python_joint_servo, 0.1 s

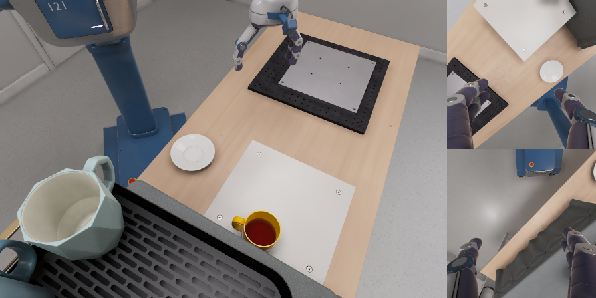R joints 136 0 55 0 -79 -90, 661 -224 1117, 1 0 -100, 0 100 0, 126, tips 0 -75 146, 12 74 147, -12 74 147. L joints 168 36 91 -36 -74 90, 499 429 1132, 2 0 -100, -2 -100 0, 108, tips 0 63 146, 12 -62 147, -12 -62 147. Torso joints 716. Camera 956 208 1508, -54 15 -83, 25 97 0
right.servo_j([2.366, -0.001, 0.967, 0.000, -1.376, -1.570])
right.gripper.move(0.126)
right.move_thumb(0.000, -0.075, 0.146)
right.move_index(0.012, 0.074, 0.147)
right.move_middle(-0.012, 0.074, 0.147)
left.servo_j([2.925, 0.630, 1.595, -0.632, -1.299, 1.563])
left.gripper.move(0.108)
left.move_thumb(0.000, 0.063, 0.146)
left.move_index(0.012, -0.062, 0.147)
left.move_middle(-0.012, -0.062, 0.147)
torso.move(0.716)

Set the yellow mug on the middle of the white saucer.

right.servo_j([2.365, -0.001, 0.967, 0.000, -1.378, -1.570])
left.servo_j([2.805, 0.539, 1.525, -0.521, -1.159, 1.490])
left.gripper.move(0.100)
left.move_thumb(0.000, 0.059, 0.145)
left.move_index(0.012, -0.058, 0.147)
left.move_middle(-0.012, -0.058, 0.147)
